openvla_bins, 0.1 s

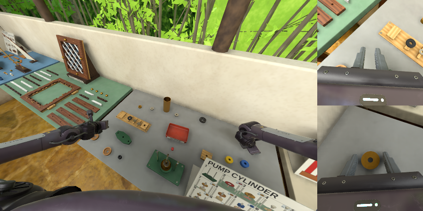R 615 275 687, 71 46 53, 3 74 -67, 58. L -371 116 722, -10 -4 99, 99 -10 10, 22. Base. Camera 711, 0 -67 -74

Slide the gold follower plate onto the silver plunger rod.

128 128 128 128 128 128 77 128 128 128 128 128 128 51 128 128 128
